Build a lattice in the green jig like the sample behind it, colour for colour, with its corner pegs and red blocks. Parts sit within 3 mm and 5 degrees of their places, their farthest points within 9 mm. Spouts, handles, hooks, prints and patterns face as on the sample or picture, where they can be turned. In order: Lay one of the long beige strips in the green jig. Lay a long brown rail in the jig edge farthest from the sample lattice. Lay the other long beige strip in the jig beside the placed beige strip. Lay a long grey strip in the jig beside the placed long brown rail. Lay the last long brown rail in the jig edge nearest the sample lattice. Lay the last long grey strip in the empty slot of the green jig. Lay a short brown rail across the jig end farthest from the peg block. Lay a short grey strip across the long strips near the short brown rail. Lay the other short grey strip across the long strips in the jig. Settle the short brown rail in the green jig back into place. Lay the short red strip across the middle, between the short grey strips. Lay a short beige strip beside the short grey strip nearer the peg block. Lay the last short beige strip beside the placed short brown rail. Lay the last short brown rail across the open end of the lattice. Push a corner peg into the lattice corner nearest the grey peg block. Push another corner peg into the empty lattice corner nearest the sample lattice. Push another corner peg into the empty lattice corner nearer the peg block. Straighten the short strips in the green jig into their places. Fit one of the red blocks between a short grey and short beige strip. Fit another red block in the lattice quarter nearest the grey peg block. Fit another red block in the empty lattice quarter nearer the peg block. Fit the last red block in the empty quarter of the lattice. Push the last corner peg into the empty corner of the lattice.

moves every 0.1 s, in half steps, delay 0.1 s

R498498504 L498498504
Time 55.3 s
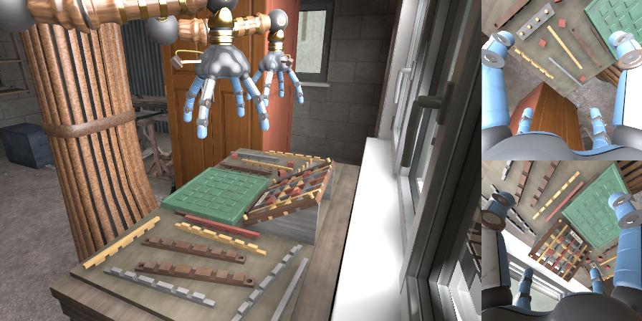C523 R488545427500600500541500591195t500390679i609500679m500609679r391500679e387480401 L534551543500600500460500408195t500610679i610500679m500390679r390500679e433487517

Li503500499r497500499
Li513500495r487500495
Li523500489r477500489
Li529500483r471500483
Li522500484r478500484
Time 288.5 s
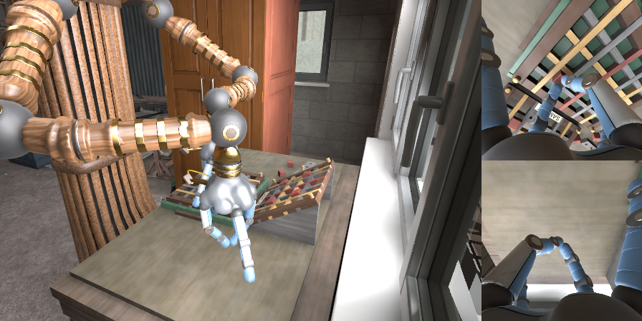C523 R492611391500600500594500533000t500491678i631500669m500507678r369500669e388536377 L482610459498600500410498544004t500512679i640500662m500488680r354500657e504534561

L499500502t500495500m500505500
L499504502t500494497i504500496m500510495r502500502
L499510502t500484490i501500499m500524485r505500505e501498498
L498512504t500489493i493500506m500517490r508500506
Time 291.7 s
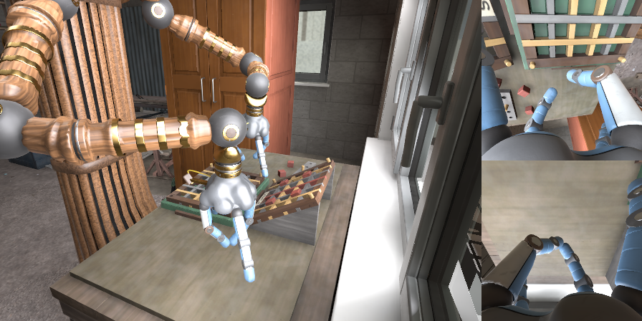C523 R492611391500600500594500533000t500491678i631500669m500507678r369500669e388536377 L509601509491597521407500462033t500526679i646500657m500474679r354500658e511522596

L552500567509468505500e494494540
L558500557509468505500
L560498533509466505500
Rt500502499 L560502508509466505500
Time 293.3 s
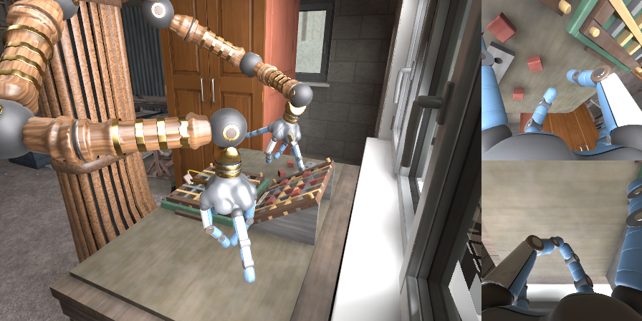C523 R492611391500600500594500533000t500491678i631500669m500508678r369500669e388535377 L532608519471593524437500422033t500526679i646500657m500474679r354500658e511522597

L496534503
L493532505
L483522514e493508508
L473508524e493506526
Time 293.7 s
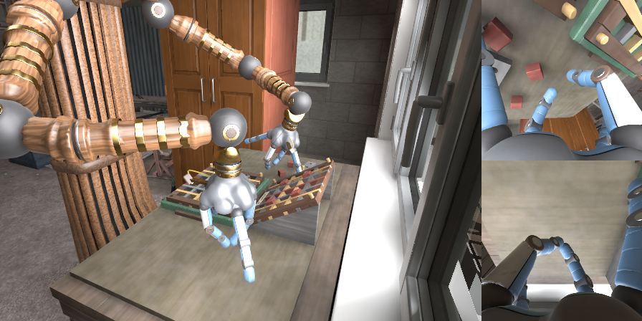C523 R492611391500600500594500533000t500491678i631500669m500508678r369500669e388535377 L531616520471593524437500422033t500526679i646500657m500474679r354500658e509526597

L466498532e491506534
L462498532
L467498527
L474496522
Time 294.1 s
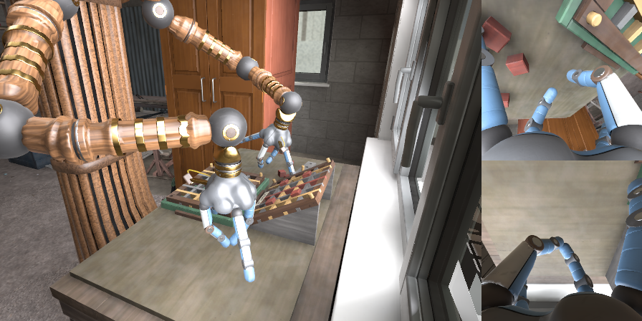C523 R492611391500600500594500533000t500491678i631500669m500508678r369500669e388535377 L524616526472593523437500422033t500526679i646500657m500474679r354500658e507527603

L485484515
L493470505
L502460496498500499500
L511460492496500495500e512480500
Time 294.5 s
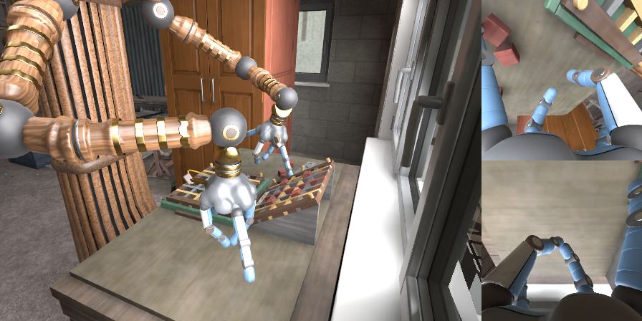C523 R492611391500600500594500533000t500491678i631500669m500508678r369500669e388536377 L521611527472593523437500422033t500526679i646500657m500474679r354500658e506527608

L531468476491500488500e514478496
L552478460485500482500e512484491
L564492446480500478500e510494482
L570504443480500475500e506500481
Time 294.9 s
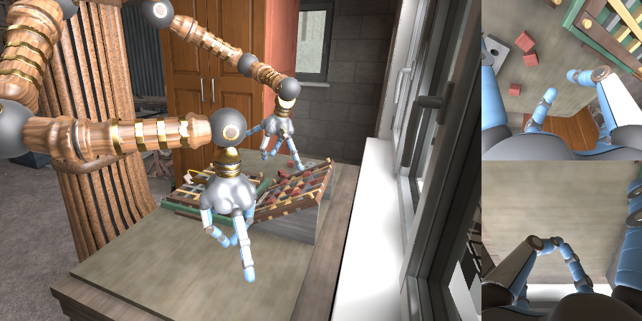C523 R492611391500600500594500533000t500491678i631500669m500508678r369500669e388535377 L530605520481597515437500422033t500526679i646500657m500474679r354500658e508523608

L561522451480500475500e499510486
L544538465480500478500e489520496
L524542481486500483500e487522499
L507536495
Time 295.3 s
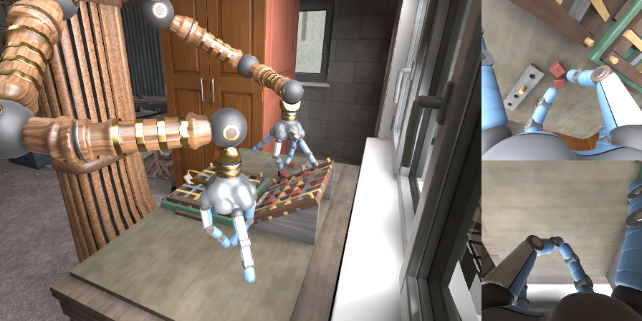C523 R492611391500600500594500533000t500491678i631500669m500508678r369500669e388535377 L544612510498600501437500422033t500526679i646500657m500474679r354500658e507526605

L500522500497500496500
hold
hold
hold
L498504504498506499500
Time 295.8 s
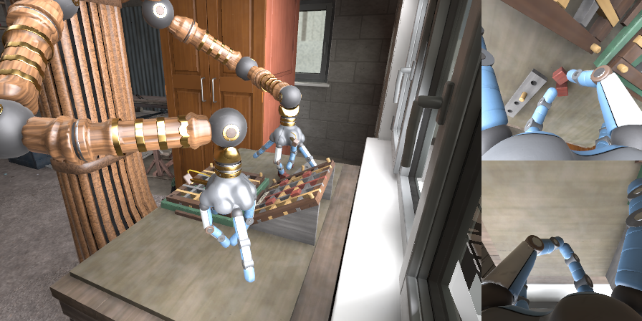C523 R492611391500600500594500533000t500491678i631500669m500508678r369500669e388535377 L544615510500600500437500422033t500526679i646500657m500474679r354500658e506527605

L500508504498512499500
L501510503498514499500
L501510503501514498500
L499510502
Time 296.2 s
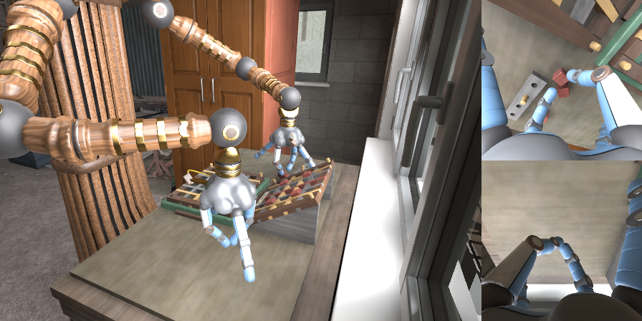C523 R492611391500600500594500533000t500491678i631500669m500508678r369500669e388535377 L544617510500600500431500428033t500526679i646500657m500474679r354500658e506527606

L499510502500502500500
L499510502
L498510504
Rt500501499 L497510501
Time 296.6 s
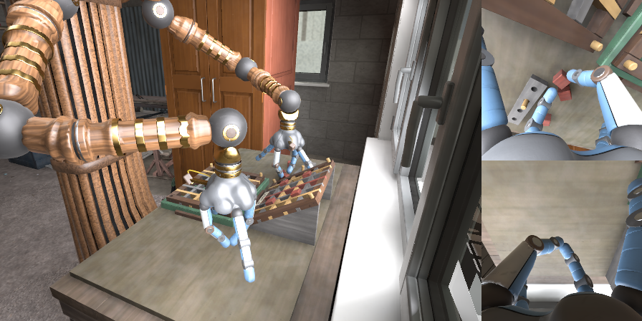C523 R492611391500600500594500533000t500491678i631500669m500508678r369500669e388535377 L544620510500600500429500429033t500526679i646500657m500474679r354500658e506528605

L499508502
L499504502
Rt500502499
hold
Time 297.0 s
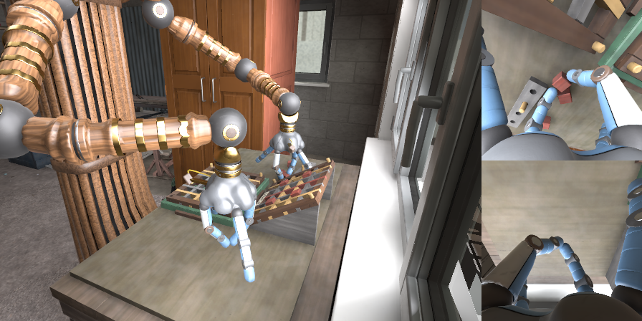C523 R492611391500600500594500533000t500491678i631500669m500508678r369500669e388535377 L544622510500600500429500429033t500526679i646500657m500474679r354500658e505529605

hold
Lt500494500m500505500
hold
Lt500494500m500505500
Lt500494500m500506500
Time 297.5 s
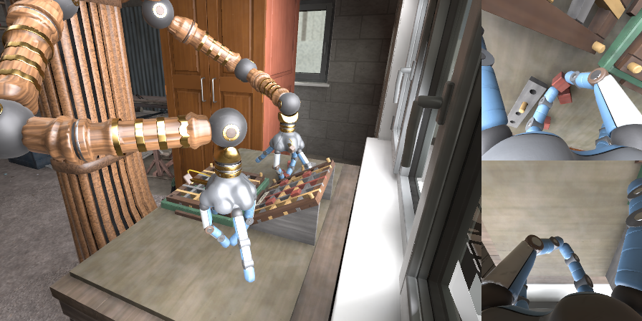C523 R492611391500600500594500533000t500491678i631500669m500508678r369500669e388535377 L544622510500600500429500429025t500522680i646500657m500477679r354500658e505529605

Lt500490495i498500502m500514493r502500501
Lt500482488i495500505m500527483r505500504
Lt500475482i491500508m500537473r508500506
Li491500507m500535474r508500506
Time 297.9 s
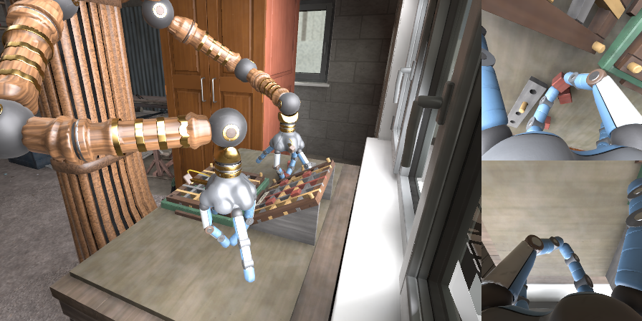C523 R492611391500600500594500533000t500491678i631500669m500508678r369500669e388535377 L544622510500600500429500429020t500519679i643500661m500479679r358500660e505529605

L499492502t500475484i492500506m500536475r508500506
L499476502i492500506r508500505e509486500
L493460508500504500500i492500505r508500505e512478511
L486446517500514500500i492500505r508500505e510474524
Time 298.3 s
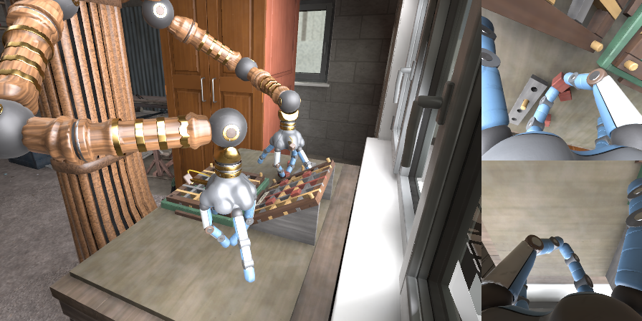C523 R492611391500600500594500533000t500491678i631500669m500508678r369500669e388535377 L544618510501600500429500429020t500519678i633500669m500479679r368500668e506528605

L471446532500524500500i495500503r508500505e503474540
L456456551500532500500i494500503r508500505e494474556
L444474565499536502500r508500504e486480567
Rt500503499 L441488570501536503500i495500502r508500504e479482571
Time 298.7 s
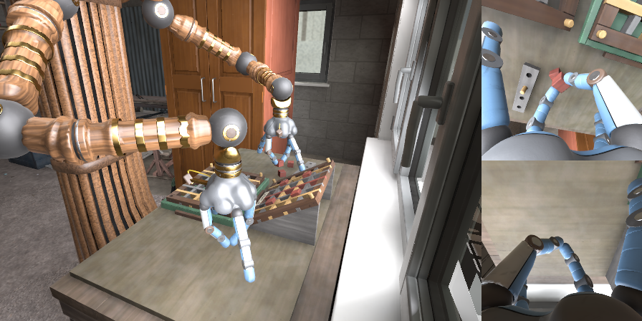C523 R492611391500600500594500533000t500491678i631500669m500508678r369500669e388535377 L537608518501600499417501445020t500519678i624500674m500479679r378500674e506522615

L434498566501536503500i495500502e477486563
L431500555502536501500i495500502e480484553
L431500530502536501500e491488529
L436500499501538503500e505490503
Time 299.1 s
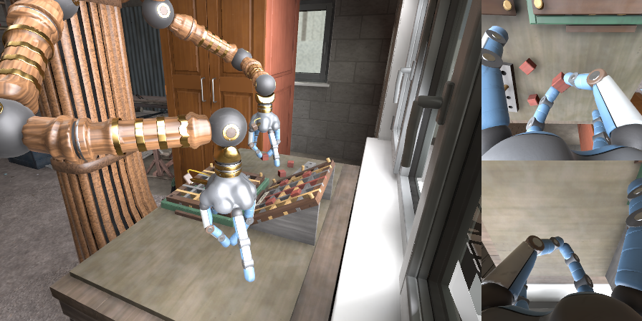C523 R492611391500600500594500533000t500492678i631500669m500508678r369500669e388535377 L522607531501600499405501470020t500519678i618500676m500479679r384500677e501518631

L442500468501538503500e521494470
L449500440502536501500e533500440
L454498422502536501500e536504422
Rt500502498 L457498417502536501500e537504413
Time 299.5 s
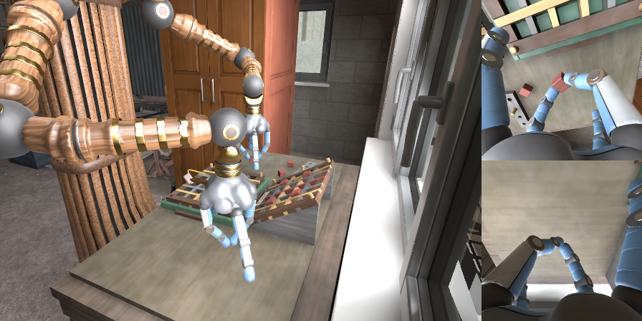C523 R492611391500600500594500533000t500492678i631500669m500508678r369500669e388536377 L511608522501600500400501498020t500519678i617500676m500479679r384500677e504517626

L460500416500536500500e533502411
L460502416497536501500e529500411
Rt500502499 L459504420497536501500
L464508428500534500500
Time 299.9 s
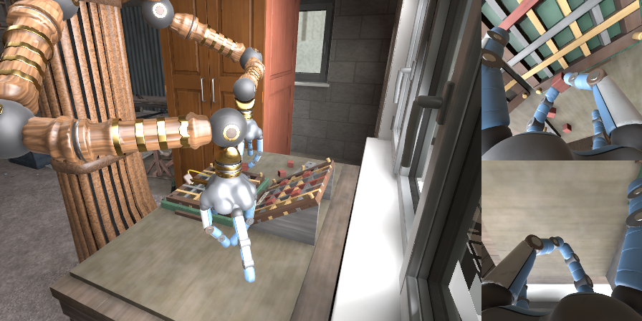C523 R492611391500600500594500533000t500491678i631500669m500508678r369500669e388535377 L502608503500600500403500526020t500519678i617500676m500479679r384500677e511517607

L472512443500528500500
L484514466498516499500
L492512486497508501500
L496506498
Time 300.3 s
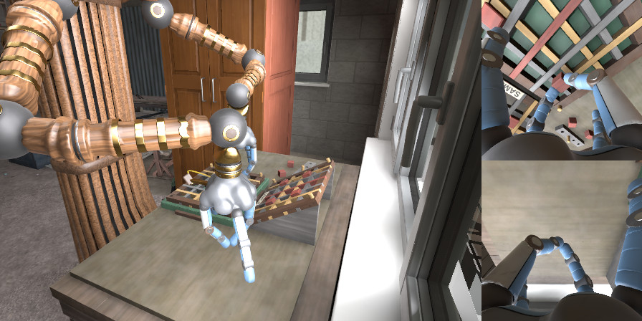C523 R492611391500600500594500533000t500491678i631500669m500508678r369500669e388535377 L497611492500600501409500542020t500519678i617500676m500479679r384500677e514519592

L499500502498500499500
hold
hold
hold
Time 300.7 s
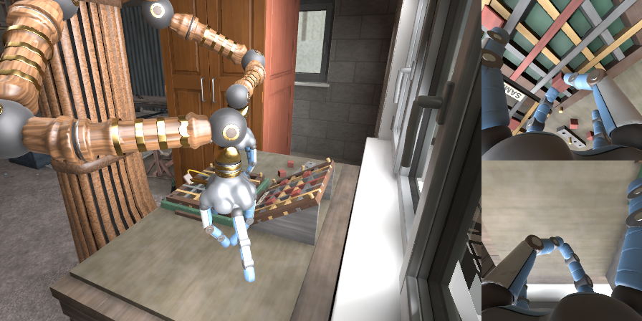C523 R492611391500600500594500533000t500491678i631500669m500508678r369500669e388536377 L497612491500600500410500543020t500519678i617500676m500479679r384500677e514519592

L497500501498500499500
L496502500496500498500
L496506503
L498508504
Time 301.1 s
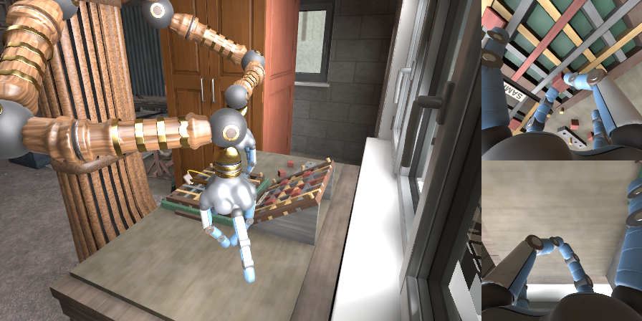C523 R492611391500600500594500533000t500491678i631500669m500508678r369500669e388536377 L497612491501600498410502543020t500519678i617500676m500479679r384500677e513520593

L500508504e500500496
L500510504t500476485i499500501m500537474e500500496
L500510504e500502496
L498508504
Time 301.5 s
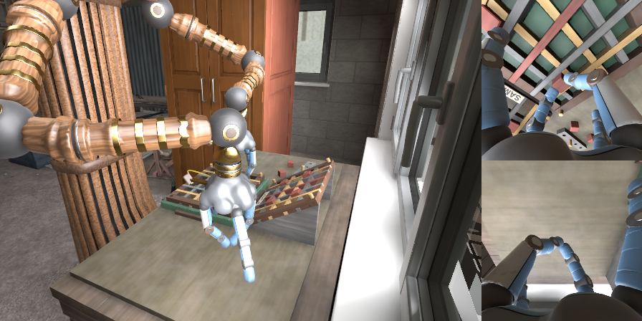C523 R492611391500600500594500533000t500491678i631500669m500508678r369500669e388535377 L497614491501600499410502543020t500519678i617500677m500480679r384500677e513520592

hold
hold
hold
Lt500487494m500520489
Lt500501500m500501500
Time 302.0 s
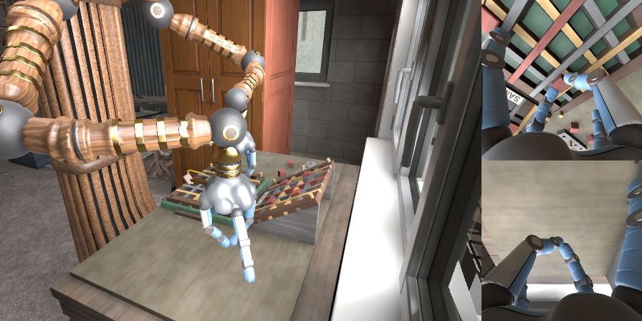C523 R492611391500600500594500533000t500491678i631500669m500508678r369500669e388536377 L497615491501600498410502543020t500519678i616500677m500479679r384500677e513520592

L499498502m500499500
L499498502t500502499m500499499
L499492502t500501499m500499499
L498482504t500502499m500498499
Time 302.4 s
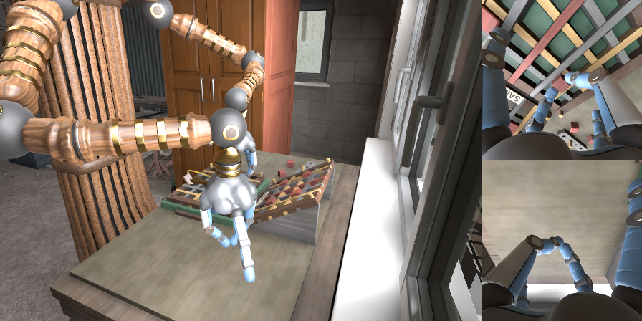C523 R492611391500600500594500533000t500491678i631500669m500508678r369500669e388536377 L497614491501600499410501543026t500522678i616500677m500477679r384500677e513520592

L499478502
L499482502t500502500i511500494m500499500r489500494
L499488502t500501501i517500491r481500489
Lt500501501i517500490r480500488
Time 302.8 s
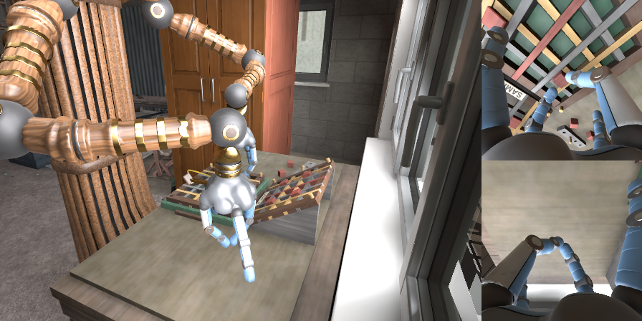C523 R492611391500600500594500533000t500491678i631500669m500508678r369500669e388536377 L497611491501600498410502543029t500524678i622500674m500475678r378500674e514519593

Li516500489r482500488
Li512500491r489500492
Lt500497500i511500491m500502500r492500493
Lt500495500m500504500
